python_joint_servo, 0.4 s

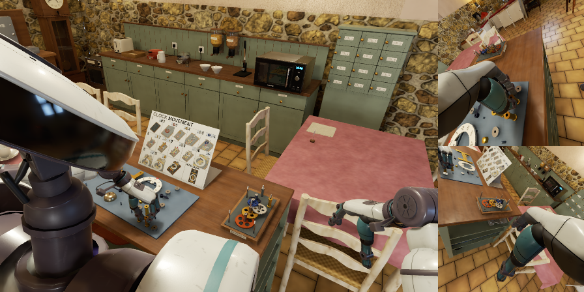R joints 10 55 26 124 75 -89 -10, 495 -456 251, 0 0 -100, 87 50 -1, 119, tips 21 -14 152, 30 130 154, 6 130 155. L joints 59 67 -64 114 88 -51 -34, 543 239 59, 0 1 -100, -32 95 1, 7, tips 22 -44 153, 33 -72 154, 9 -70 154. Torso joints 542. Base. Camera -108 -245 837, 83 25 -50, 30 -95 3
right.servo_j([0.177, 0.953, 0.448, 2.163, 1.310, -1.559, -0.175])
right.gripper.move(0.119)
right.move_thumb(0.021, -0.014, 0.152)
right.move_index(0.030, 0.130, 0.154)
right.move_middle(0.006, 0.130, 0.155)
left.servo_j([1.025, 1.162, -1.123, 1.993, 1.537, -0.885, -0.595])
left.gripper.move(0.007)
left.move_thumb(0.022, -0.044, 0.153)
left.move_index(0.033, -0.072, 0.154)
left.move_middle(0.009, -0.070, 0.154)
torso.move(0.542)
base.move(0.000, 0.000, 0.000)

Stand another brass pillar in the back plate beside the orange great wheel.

right.servo_j([0.176, 0.953, 0.449, 2.163, 1.310, -1.559, -0.175])
left.servo_j([1.043, 1.171, -1.109, 2.014, 1.548, -0.910, -0.576])
left.gripper.move(0.000)
left.move_thumb(0.022, -0.049, 0.152)
left.move_index(0.033, -0.070, 0.154)
left.move_middle(0.009, -0.067, 0.153)
